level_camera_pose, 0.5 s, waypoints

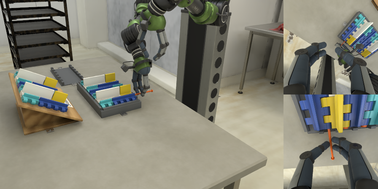R 2 439 964, 0 100 0, -49 0 87, 4, tips 0 -11 146, 12 10 147, -12 11 147. L 37 251 864, 0 100 0, -88 0 47, 22, tips 0 20 145, 12 -19 147, -12 -19 147. Base. Camera 482, 0 42 91, 100 -1 0
R500610491500600500451500587004t500500500i500500500m500500500 L509563466500600500412500547022t500500500i500500500m500500500 B500500500

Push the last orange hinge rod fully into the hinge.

R515609499500600500450499587022t500490500i500509500m500508499
